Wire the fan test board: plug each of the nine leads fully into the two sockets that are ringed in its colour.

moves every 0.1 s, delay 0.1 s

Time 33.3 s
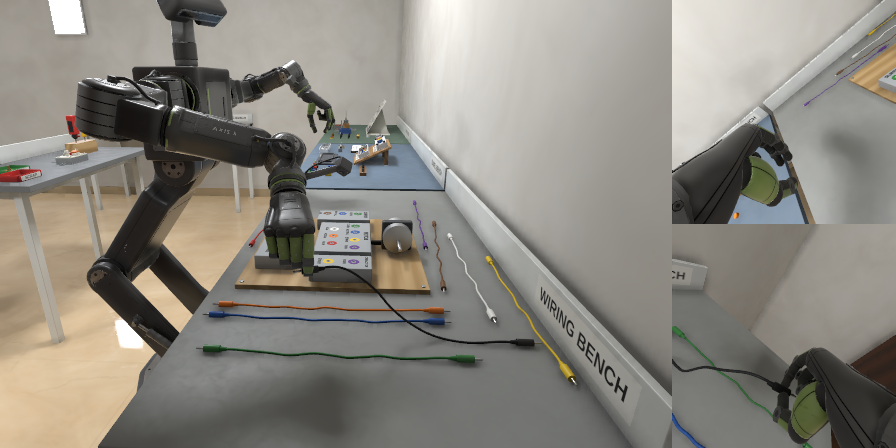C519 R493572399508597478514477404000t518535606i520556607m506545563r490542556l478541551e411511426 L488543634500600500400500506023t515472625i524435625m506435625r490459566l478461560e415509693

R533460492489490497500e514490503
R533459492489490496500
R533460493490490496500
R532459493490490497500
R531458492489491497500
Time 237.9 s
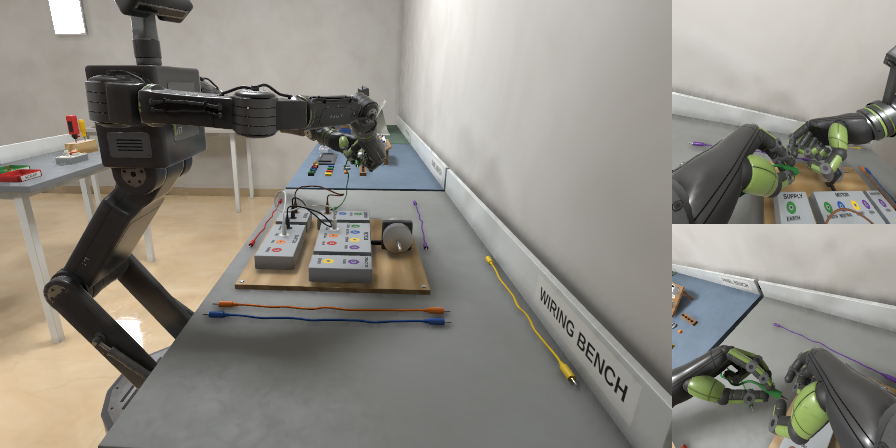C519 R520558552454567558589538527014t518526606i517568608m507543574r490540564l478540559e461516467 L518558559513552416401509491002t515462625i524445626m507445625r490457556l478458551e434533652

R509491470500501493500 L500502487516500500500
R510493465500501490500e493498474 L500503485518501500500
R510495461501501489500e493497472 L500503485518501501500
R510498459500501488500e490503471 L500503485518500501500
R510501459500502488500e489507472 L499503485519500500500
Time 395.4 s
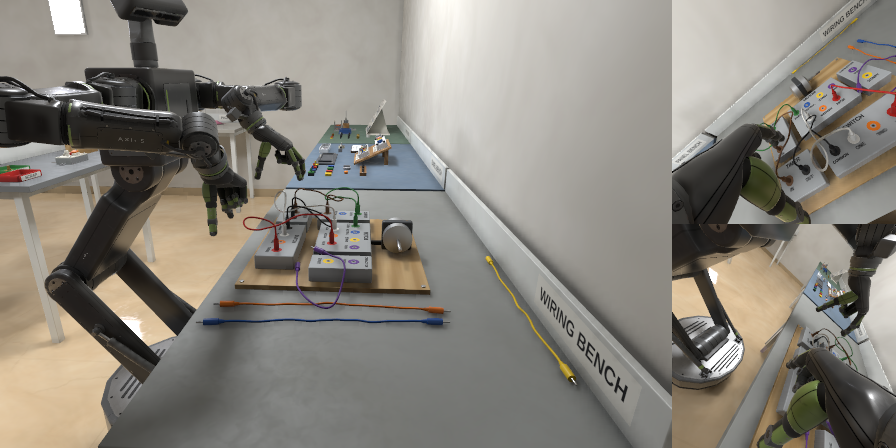C519 R441573463502600500506500600070t515488623i515603625m506543575r490540566l479539560e373512414 L464562529500600500400500506096t515512623i524395624m507394626r490460566l478461559e463512603

R499499495500509500500t500514498i500490499 L505495511t500487500m500511499
R499499491500514500500t500512492i500491490 L508492516t500488500i500511500m500512500
R499498489500517499500t501513484i501489484 L509491519t500485500i500513500m500512500
R499498488500518499500t501510485i501490484 L510491521t500485500i500512500m500512500
R499498488500518500500t501511490i501491491 L510491522t500489500i500512500m500512500
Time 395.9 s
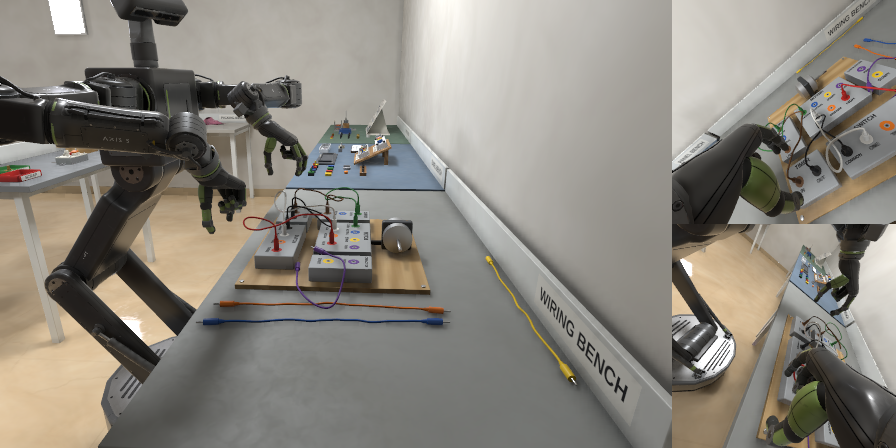C519 R441572459502600499526500597037t516510617i515582617m506543575r490540566l479539560e367511414 L468560535500600500400500506058t515489624i523418626m506414625r490460566l478461559e463511611

R499498487500519500500t501511496i501490497 L510490522t500491500i500512500m500512500
R499499487500519500500t501510499i501489500 L510491522t500492500i500510500m500512500
R499499488500518500500t500500499i500499499m500500499 L509491522t500498500m500505500e494494524
R499498488500518500500t500502499i501498498m500500498r500500498l500500498 L508491523t500497500m500505500e493494524
R499498487500519500500t500504500i500497500m500501500r499500500l500499500e485499505 L508491523t500499500i500501500m500501500e492493523
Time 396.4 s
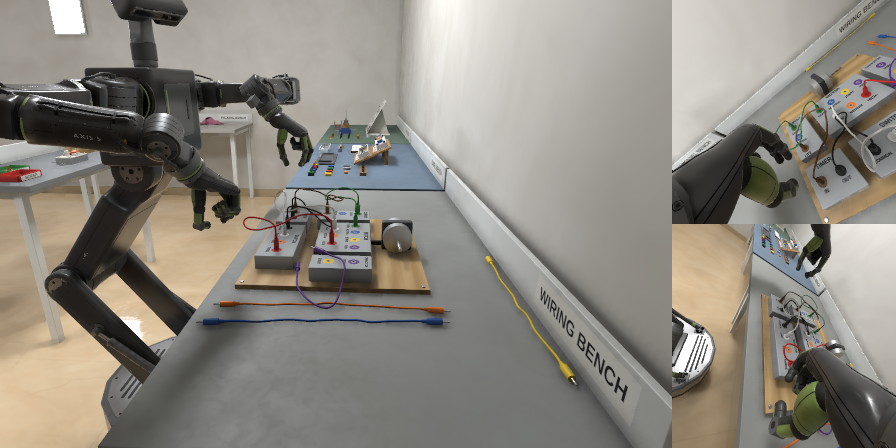C519 R441572452501600499558500582016t517524607i517568608m506543575r490540566l479539560e357509416 L474555547500600500400500506027t515474624i523434625m506431625r490460566l478461559e460508625

R499499487500519500500t500499499i501494499m500500499r500500499l501500500 L507492524t500493498i500504499m500504499r500500498l501500499e491497522
R499499488500519499500t500501500i500497501m500500501r500500501l500500501 L505492524t500497499i500502499m500502499r500500499l501500500e490498523
R499498488500519499500t500501499i500499499 L505492524t501491498i500504499m500505499r500500498l500500498
R499500487500518500500t501507499i501496499m500500498r500500498l500500498 L505493525t500499500i500499500m500501500r500500501l500500501
R499500487500518500500t501500500i500499500m500501500r500501500l501500500 L504492525t500494499i500502500m500503499r500499499l500500499
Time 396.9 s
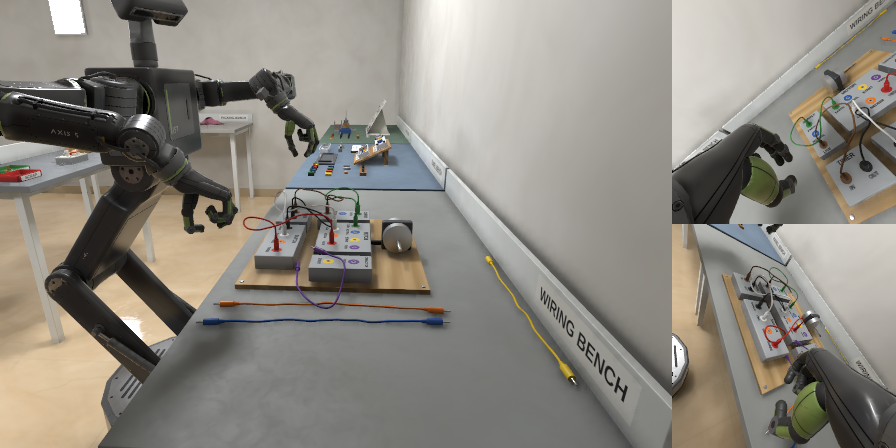C519 R441572444501600499583499556013t517526606i517565607m506543574r490540566l478539559e349507419 L478551559500600500400500506018t515469623i523438624m506435624r490460565l479461559e454506638

R499500488500519500500t500503499i500496499m500500499r500500499l501500499 L503493525t499505502i500497501m500498501r500500501l500500501
R499500488500519500500t500499501i499502501m500500502r500500501l500500501e492497503 L502494525i500497501
R499500487500519500500l500500501e493499503 L501494525m500498501
R500500487500519500500r500500501e495499502 L500494525t500502500
R499501488500519500500 L499495525
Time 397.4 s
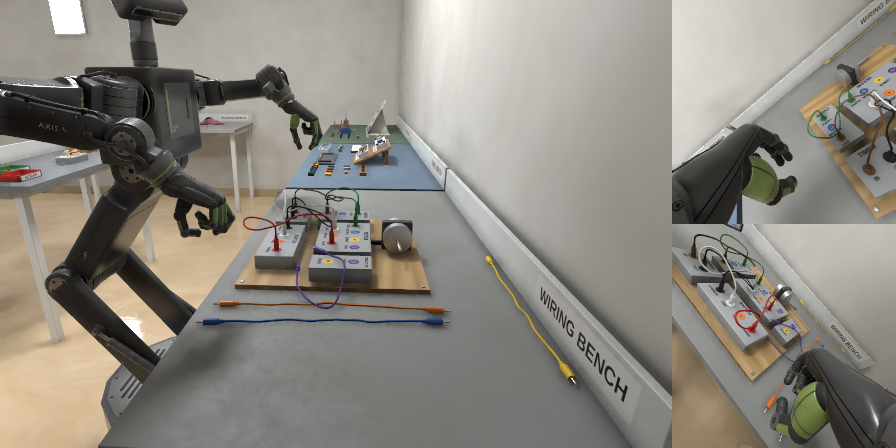C519 R441573437501600499597499524010t517529606i518564607m506543574r490540565l479539559e345505420 L479548572500600500400500506021t515471625i523435625m506435625r490460566l478461559e447506650

R499501488500519500500 L499494525
R499503488500519500500 L498496526
R500503488500519500500 L497495526
R500503488500519500500 L496496525
R500503488500519500500 L495496525
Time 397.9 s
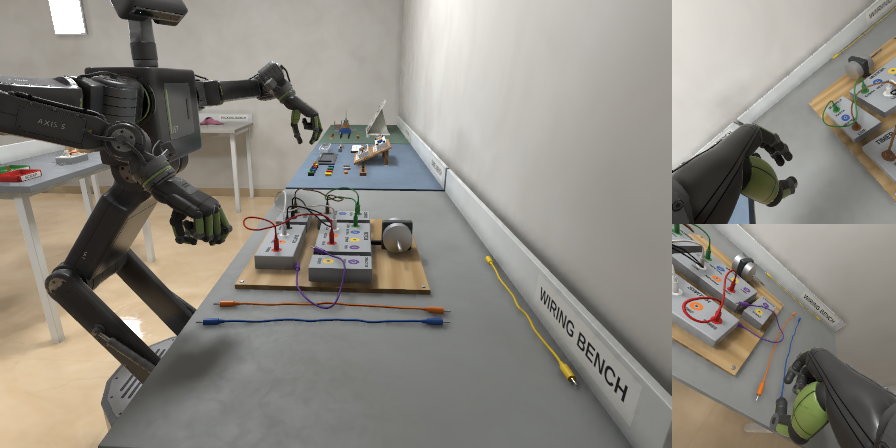C519 R441575430500600499599500488011t517528606i517565608m506543575r490540566l479539560e344505421 L479545586500600500400500506022t515471624i523435625m506435625r490460566l478461559e436507662

R499503488500519500500 L494497525
R499504489500519500500e503508498 L494497525
R500505489500519500500 L493497525e473500517
R500506490500519500500 L492498525e473499514
R500507490499519500500 L492498524
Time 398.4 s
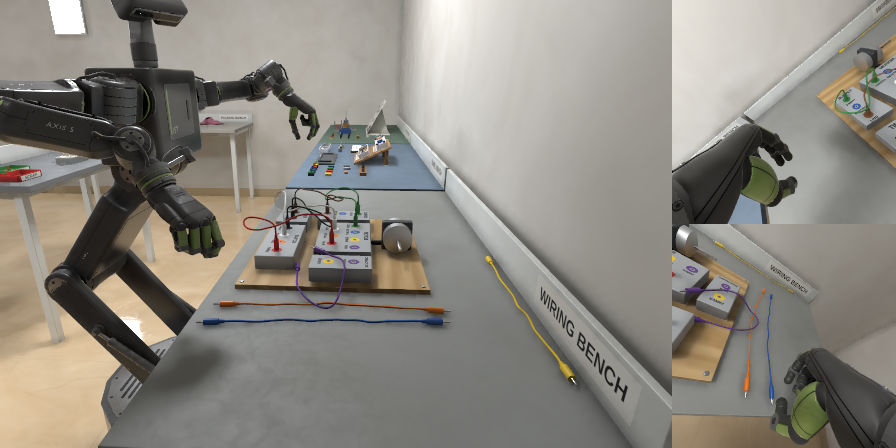C519 R441577423500600500589500454011t517528606i517565608m506543575r490540566l479539560e346508420 L475544599500600500400500506022t515471624i523435625m506435625r490460566l478461559e423507671

R500508490499518500500 L491499524
R500508490500518500500 L490498524
R500508491500519500500 L489499523
R500509492500519500500 L489499523
R500510492500519500500 L489500522
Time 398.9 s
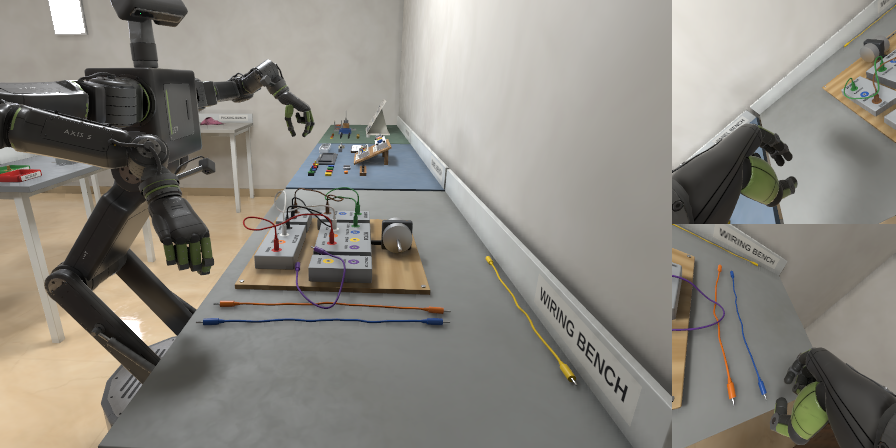C519 R441582417500600499567500426011t517528606i517565608m506543575r490540566l479539560e353510417 L470543612500600500400500506022t515471624i523435625m506435625r490460566l478461559e407509678

R500510492500519500500 L489500521
R500511493500519500500 L491500517
R500511494500519500500 L494500512
R500511495500518500500 L497500507
R500512495500518500500
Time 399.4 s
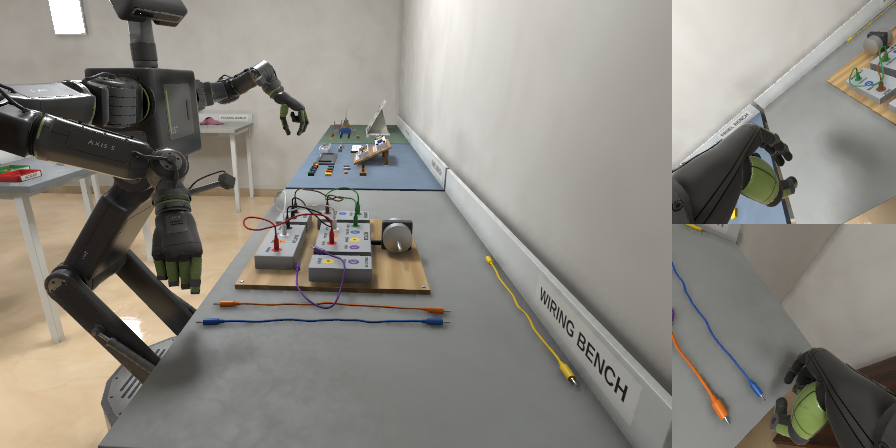C519 R441588413500600500537500407011t517528606i517565608m506543575r490540566l479539560e363512415 L465543621500600500400500506022t515471624i523435625m506435625r490460566l478461559e393510681

R500513496500516500500
R500514497500513500500
R500513498500509500500
R500510500500504500500
R500506500
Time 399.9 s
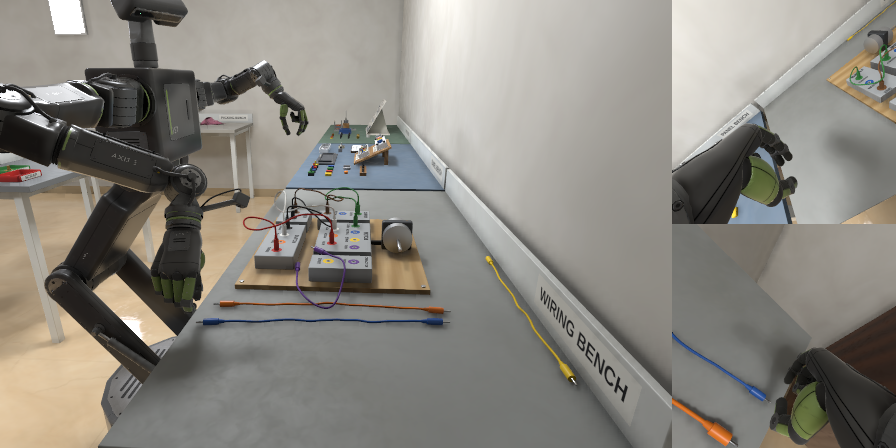C519 R441595411500600500511500401011t517528606i517565608m506543575r490540566l479539560e372513414 L465543622500600500400500506022t515471624i523435625m506435625r490460566l478461559e392510681

R500502500500500500500
hold
R500499501
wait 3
R501499500 L500499500
hold
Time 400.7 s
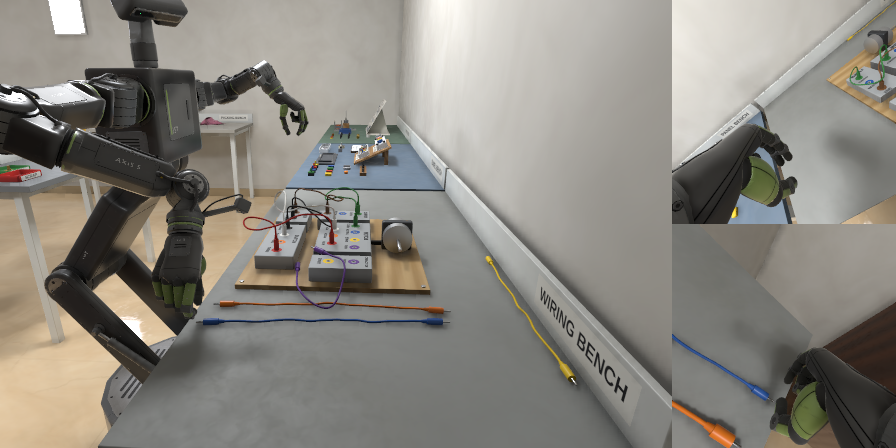C519 R441597411500600500510500400011t517528606i517565608m506543575r490540566l479539560e373514414 L465543622500600500400500506022t515471624i523435625m506435625r490460566l478461559e392510681

hold
R500500500
R501501501
R502503502
R505507504
R507510506500501500500
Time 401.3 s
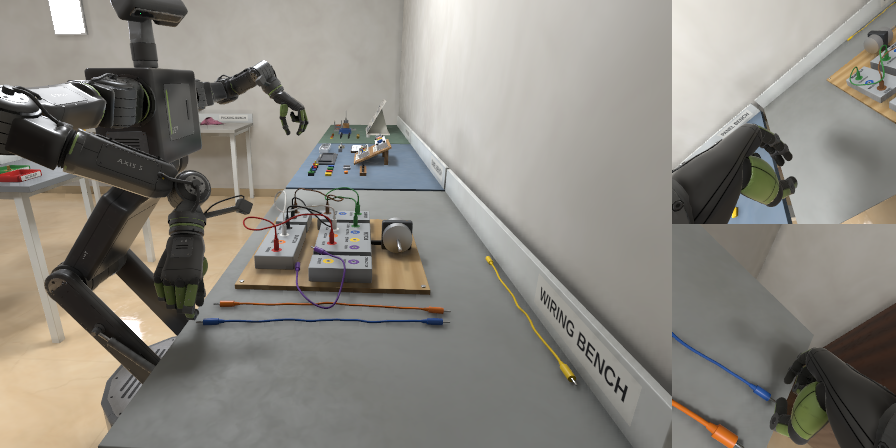C519 R441598411500600500510500401011t517528606i517565608m506543575r490540566l479539560e375514414 L465543622500600500400500506022t515471624i523435625m506435625r490460566l478461559e392510681

R507511506
R505511504
R503510503 L500500500
R501508501
R500506500
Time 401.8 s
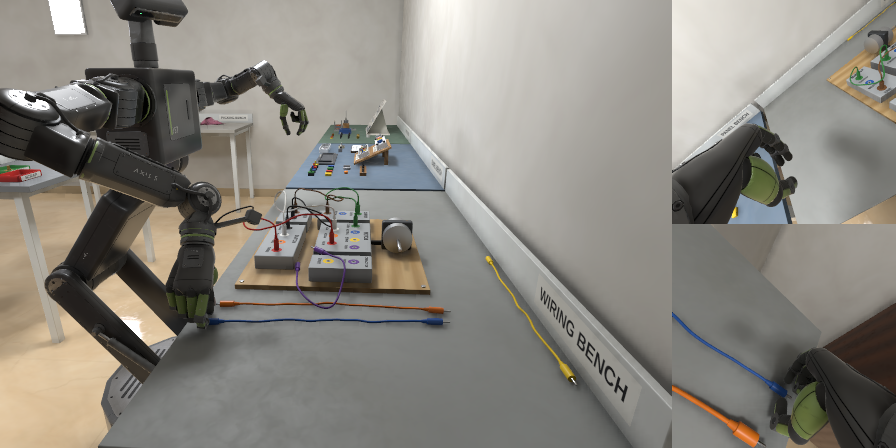C519 R445604414500600500509500400011t517528606i517565608m506543575r490540566l479539560e381516414 L465543622500600500400500506022t515471624i523435625m506435625r490460566l478461559e392510681

R500503500
hold
hold
Rt500505500i500495500
hold
Ri501495500
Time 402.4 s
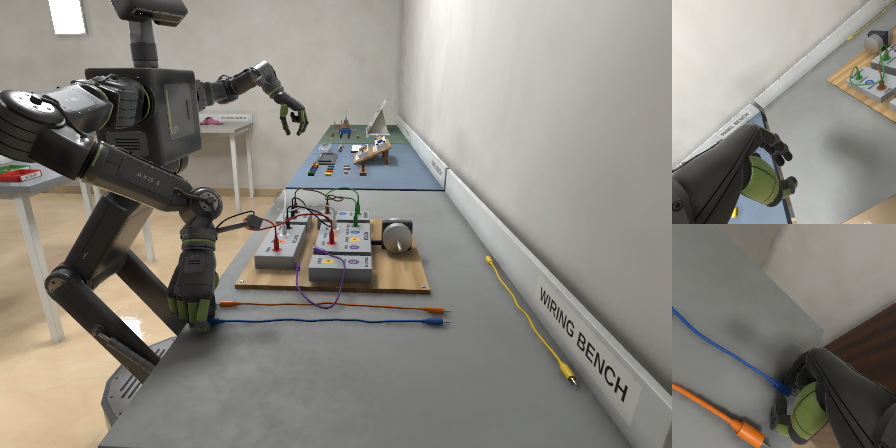C519 R445606414500600500509500400010t517529606i518564608m506543575r490540566l479539560e382517414 L465543622500600500400500506022t515471624i523435625m506435625r490460566l478461559e392510681

Rt500502500i501495500
Ri501495500
Rt500502500i500495500
Rt500499500i500499500
Rt501503498i501497498m500500498r500500499l500500499
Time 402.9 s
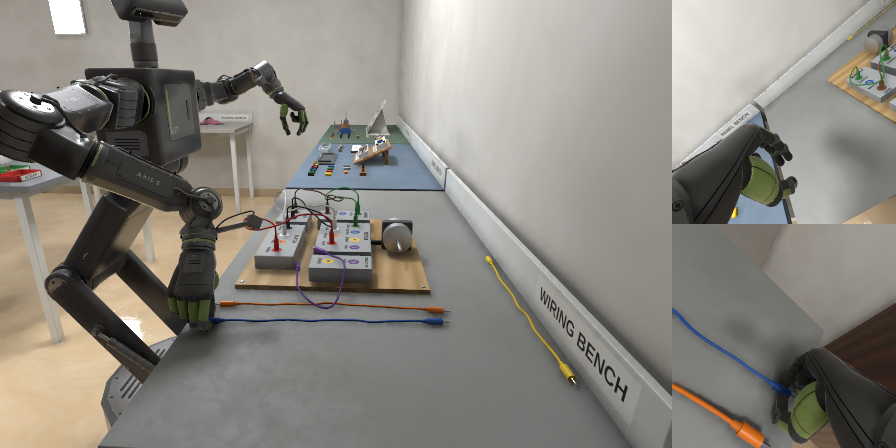C519 R445606414500600500509500400002t517533607i519557608m506543575r490540566l479539560e382517414 L465543622500600500400500506022t515471624i523435625m506435625r490460566l478461559e392510681

Rt501507496i501494495m500500497r500500497l500500497
Rt501509495i501491494m500500497l501500497
Rm500500497r500500497
R500498501t501509496i502491496m500500497r500500497l501501498
R500496501m500500497l501500498
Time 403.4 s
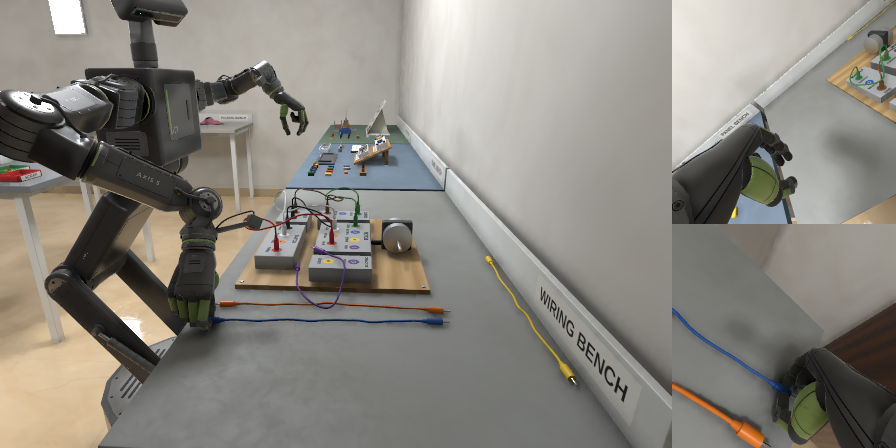C519 R445606414500600500509500400000t518535605i519556607m506543571r490540563l479539557e382517414 L465543622500600500400500506022t515471624i523435625m506435625r490460566l478461559e392510681

R500492500t501508497m500500497r500500497l500500498
R501489500499499500500i501491495m500500497r500500497l500500498
R504486500498498499500
R507482499497498498500m500500497r500501497l500501498
R512477498496497497500
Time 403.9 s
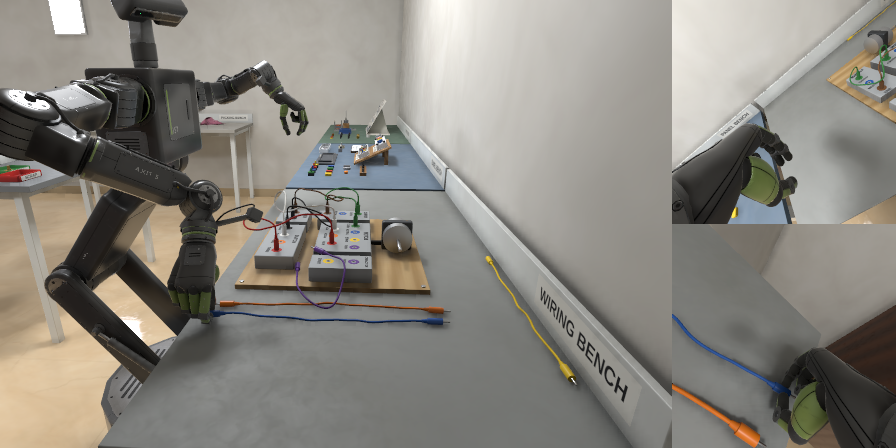C519 R446602414501600499511499401000t518535605i519556607m506544567r490540559l479540554e381516414 L465543622500600500400500506022t515471624i523435625m506435625r490460566l478461559e392510681

R516473498495495497500
R521470498493494496500m500501498r499501499l500501499
R525468497492493495500
R530466496491491494500
R534466495489490493500r500502499l500501499
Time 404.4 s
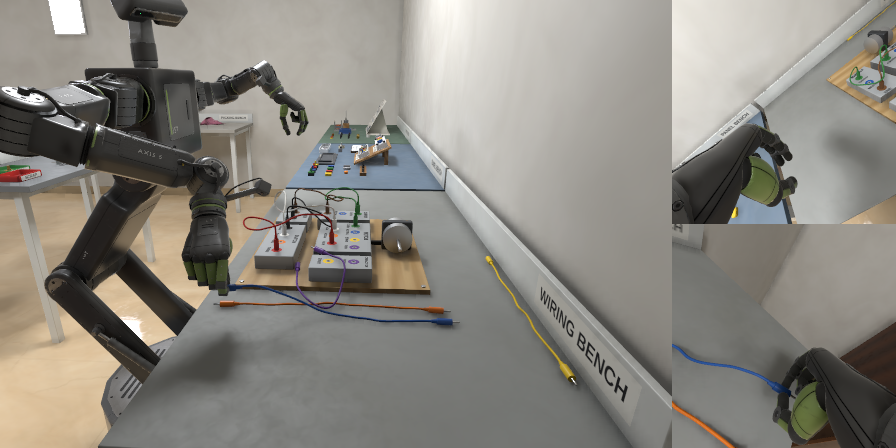C519 R456587412508599488520487403000t518535606i519556608m506544563r490541557l478541552e381515414 L465543622500600500400500506022t515471624i523435625m506435625r490460566l478461559e392510681

R538466495489490492500e514497500
R539467494489490492500e516496501
R540468493488490492500e516497502
R541470494488490492500e517498502
R542470494488490492500
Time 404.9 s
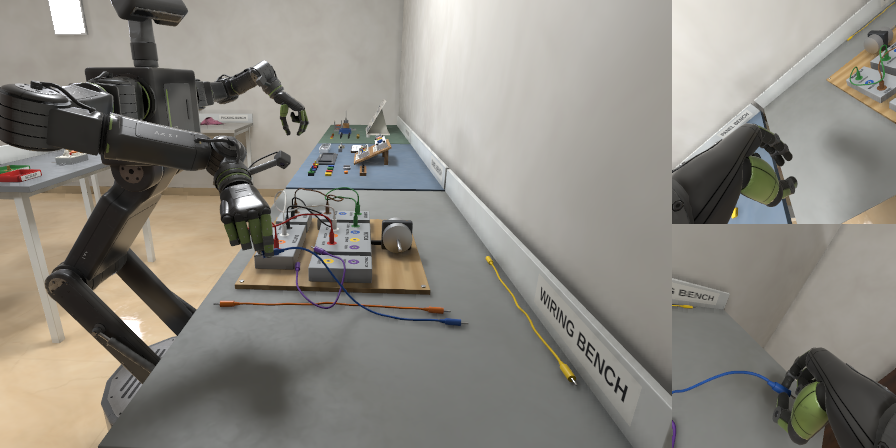C519 R477569408525592471534464413000t518535606i519556608m506545563r490543556l478542551e388514414 L465544622500600500400500506022t515471624i523435625m506435625r490460566l478461559e392510681

R541470493488489492500
R541470493488489492500
R541470493488490492500
R541470493488490492500
R541470493489489492500
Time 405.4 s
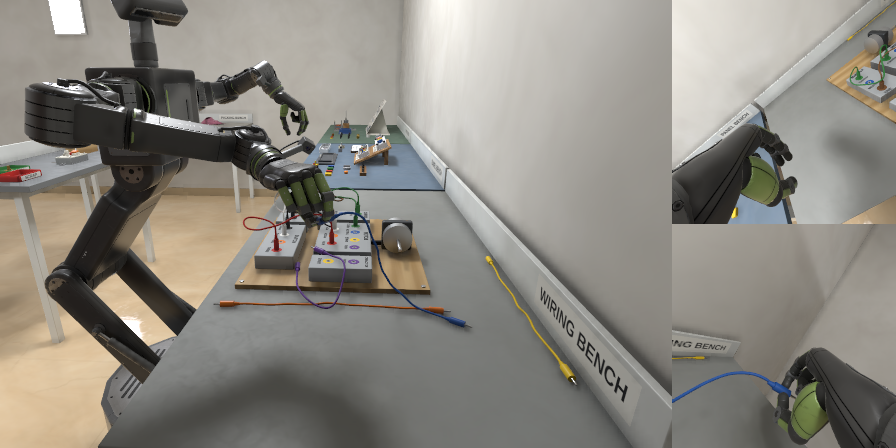C519 R501553403544580459543441431000t518535606i519556608m506545563r490543556l478542551e397513416 L465543622500600500400500506022t515471624i523435625m506435625r490460566l478461559e392510681

R540468493489489492500e518496505
R538467493488490492500e519495507
R536466493488490492500 L499499501
R534465493490490492500
R530462494491491493500
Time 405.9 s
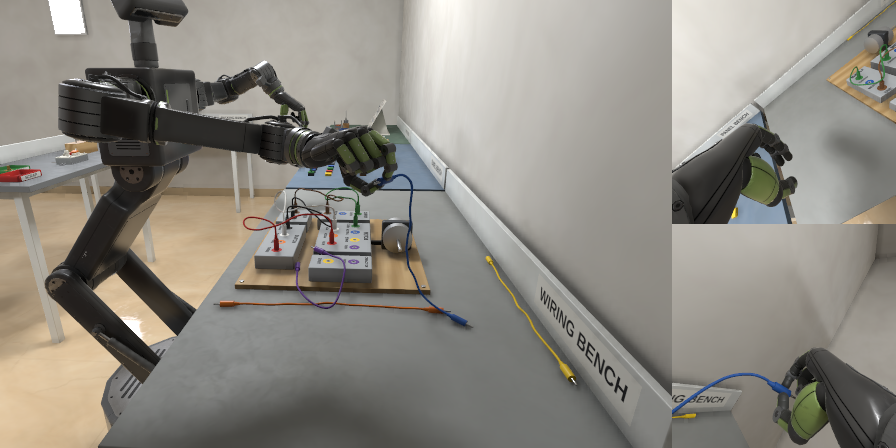C519 R524536399563563454545422455000t518535606i519556607m506545563r490543556l478542551e408511420 L465544622500600500400500506022t515471624i523435625m506435625r490460566l478461559e392510681

R525460495492492494500
R520457496493494494500e512492507
R515455497494495495500e512487507
R511454498496496497500
R507453499497497498500
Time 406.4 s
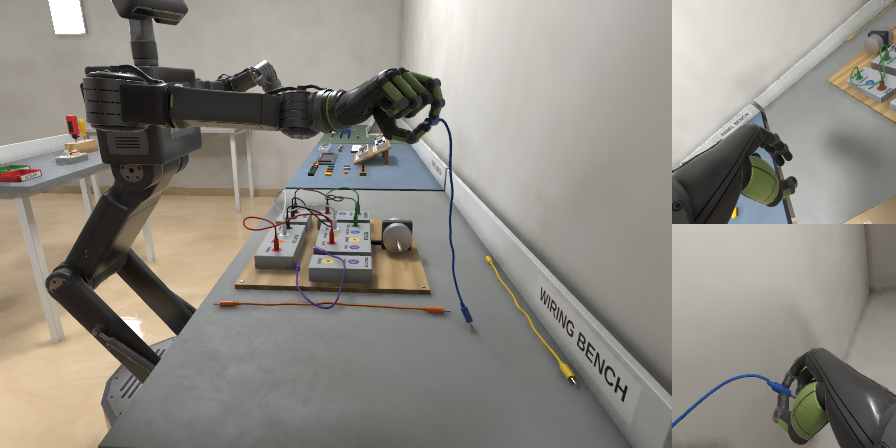C519 R539513396575549455541413473000t518535606i519556607m506545563r490543556l478542551e416507424 L465543622500600500400500506022t515471624i523435625m506435625r490460566l478461559e392510681

R503449500498498498500
R500451501
R498453504e502475506
R497457508500499500500
R495461513
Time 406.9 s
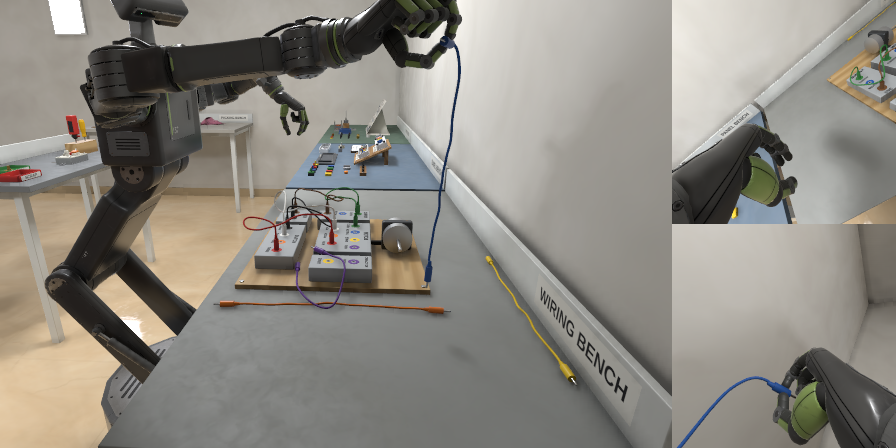C519 R541490396577546456540411477000t517535605i519556608m506545563r490543556l478542551e418497427 L465543622500600500400500506022t515471624i523435625m506435625r490460566l478461559e392510681

R494467519501499501500
R493473526501498502500
R492478531501497502500
R491484537501497502500e492488500
R489489542501497503500e493488500
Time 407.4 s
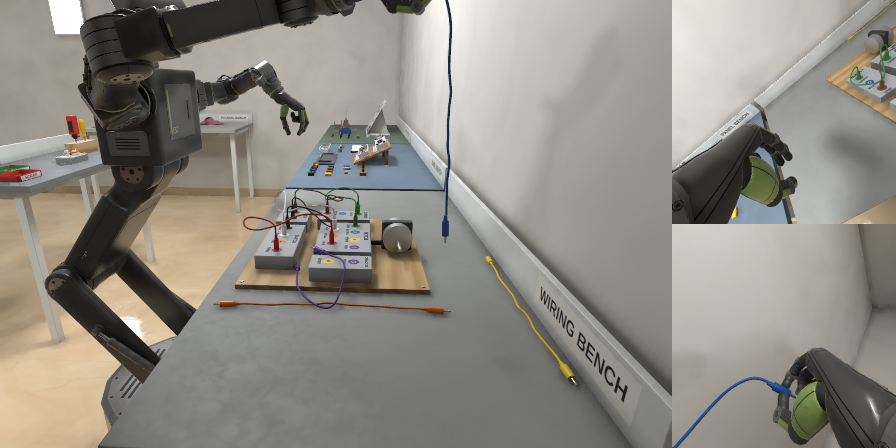C519 R539471408578548459543412478000t517535605i519556608m506545563r490543556l478542551e416488428 L465543622500600500400500506022t515471624i523435625m506435625r490460566l478461559e392510681

R488494547501496503500e494491500
R487498550501496503500e496492501
R487499552501496504500e498493502
R488498553501496504500e501490505
R488498552501496504500e503489507
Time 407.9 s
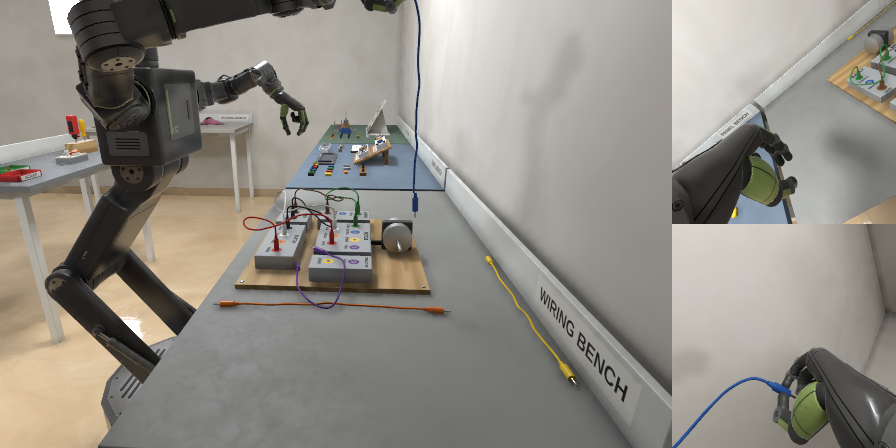C519 R532469434577553465549415480000t517535605i519556608m506545563r490543556l478542551e413483429 L465543622500600500400500506022t515471624i523435625m506435625r490460566l478461559e392510681

R487498552501496503500e504489508
R487498552501495503500e506488510
R487498552501495504500e507487512
R487499551502496504500e509486514
R487499551502496504500e510485517
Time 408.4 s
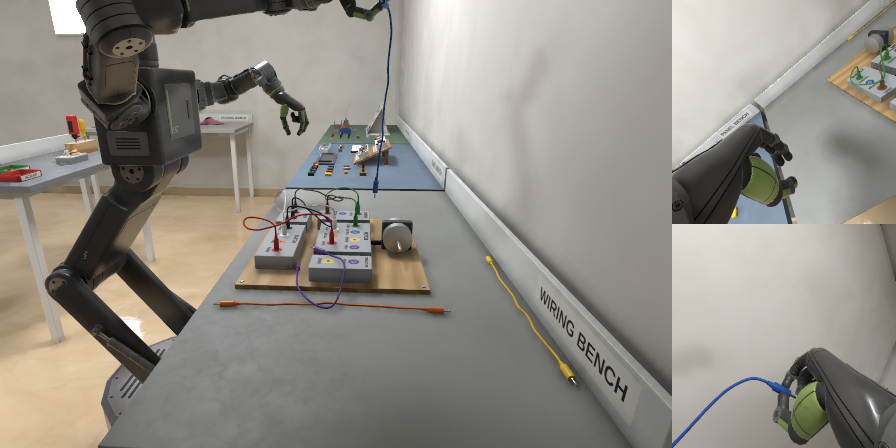C519 R526469463576559472556419483000t517535605i519556608m506545563r490543556l478542551e416477433 L465544622500600500400500506022t515471624i523435625m506435625r490460566l478461559e392510681

R487498552501496504500e511485519
R487499552501496504500e512485521
R487498552501496503500e512484523
R487498551501496503500e512485524
R487499551501496504500e512486526
